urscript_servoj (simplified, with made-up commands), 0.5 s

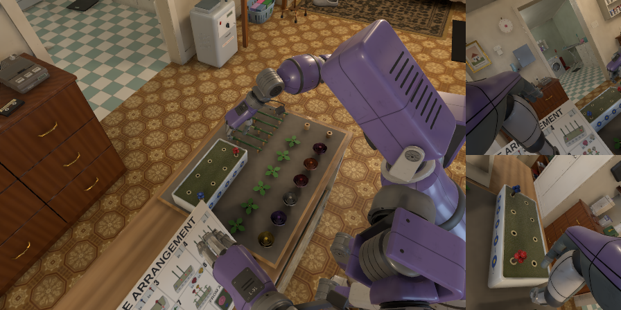R joints 118 47 -81 102 78 -56 1, 585 -106 124, 16 -6 -99, 60 80 5, 22, tips 15 21 124, 15 73 125, 6 44 71, -10 41 66. L joints 136 117 -59 127 123 -62 -2, 343 350 352, 40 -26 -88, -83 29 -47, 96, tips 15 12 123, 21 -106 124, 4 -106 125, -13 -107 122. Torso joints 337. Base. Camera 223 503 909, 33 -52 -78, -88 -46 -7
right: servoj([2.0541, 0.8285, -1.4169, 1.7881, 1.3529, -0.9818, 0.0202])
right: rq_move(196)
right: set_thumb([0.015, 0.021, 0.124])
right: set_index([0.015, 0.073, 0.125])
right: set_middle([0.006, 0.044, 0.071])
right: set_ring([-0.010, 0.041, 0.066])
left: servoj([2.3684, 2.0396, -1.0239, 2.2103, 2.1488, -1.0902, -0.0276])
left: rq_move(0)
left: set_thumb([0.015, 0.012, 0.123])
left: set_index([0.021, -0.106, 0.124])
left: set_middle([0.004, -0.106, 0.125])
left: set_ring([-0.013, -0.107, 0.122])
set_torso([0.337])
set_base([0.000, 0.000, 0.0000])

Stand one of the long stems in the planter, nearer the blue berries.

right: servoj([1.9391, 0.8314, -1.2807, 1.3622, 1.8997, -1.1355, -0.9004])
right: set_index([0.015, 0.072, 0.125])
right: set_middle([0.006, 0.044, 0.074])
right: set_ring([-0.010, 0.041, 0.065])
